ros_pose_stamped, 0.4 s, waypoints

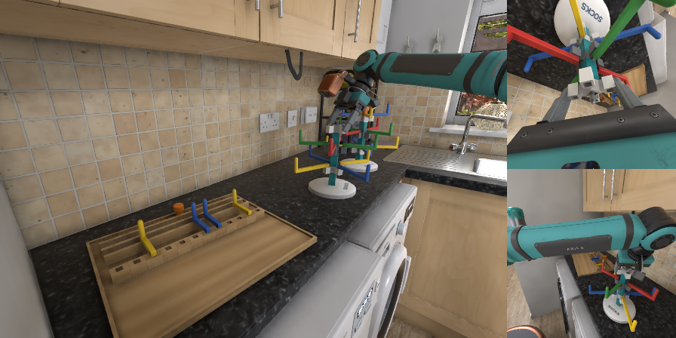R 742 59 236, 6 50 -87, -99 13 0, 77. Base. Camera 132 698 363, 85 -43 -31, -46 -89 -2
pose: {position: {x: 0.7420, y: 0.0590, z: 0.2360}, orientation: {x: -0.638, y: 0.725, z: 0.172, w: 0.193}}
gripper: {position: 0.0767}
base: {forward: 0.0000, left: 0.0000, turn_left: 0.000}

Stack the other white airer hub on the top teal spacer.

pose: {position: {x: 0.7421, y: 0.0589, z: 0.2360}, orientation: {x: -0.638, y: 0.725, z: 0.173, w: 0.193}}
gripper: {position: 0.0957}
base: {forward: 0.0001, left: -0.0002, turn_left: 0.000}
